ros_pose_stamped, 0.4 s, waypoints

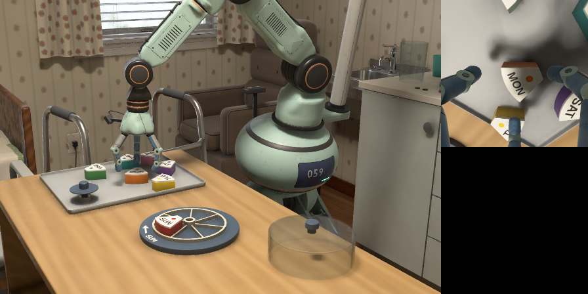R -91 -542 58, 0 -6 -100, -12 99 -6, 92, tips 0 -54 147, 46 27 147, -47 27 147. Base. Camera 1269 -1108 556, -81 50 -30, 52 85 0
pose: {position: {x: -0.0907, y: -0.5423, z: 0.0582}, orientation: {x: 0.058, y: -0.998, z: 0.031, w: 0.004}}
gripper: {position: 0.0917}
thumb: {thumb_x: 0.0000, thumb_y: -0.0541, thumb_z: 0.1465}
index: {index_x: 0.0464, index_y: 0.0266, index_z: 0.1467}
middle: {middle_x: -0.0466, middle_y: 0.0273, middle_z: 0.1470}
base: {forward: 0.0000, left: 0.0000, turn_left: 0.000}

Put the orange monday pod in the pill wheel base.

pose: {position: {x: -0.0966, y: -0.5404, z: 0.0532}, orientation: {x: 0.040, y: -0.999, z: 0.005, w: 0.001}}
gripper: {position: 0.0921}
thumb: {thumb_x: 0.0000, thumb_y: -0.0550, thumb_z: 0.1465}
index: {index_x: 0.0467, index_y: 0.0267, index_z: 0.1467}
middle: {middle_x: -0.0463, middle_y: 0.0272, middle_z: 0.1470}
base: {forward: -0.0001, left: 0.0002, turn_left: 0.000}
